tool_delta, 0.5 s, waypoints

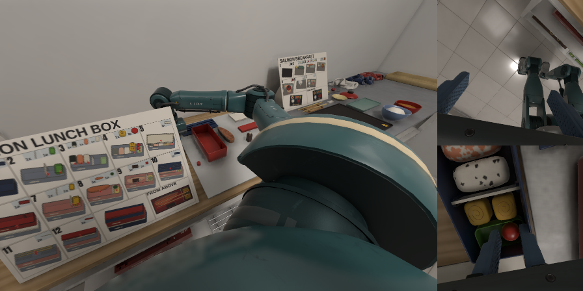R -178 408 439, 0 100 0, 89 0 45, 27. L -393 223 -202, 0 100 0, 60 0 80, 110. Base. Head -53 42. Camera 446, 0 67 74, 100 0 0

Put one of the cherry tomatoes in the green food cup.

R498510459500500500501 L500500500
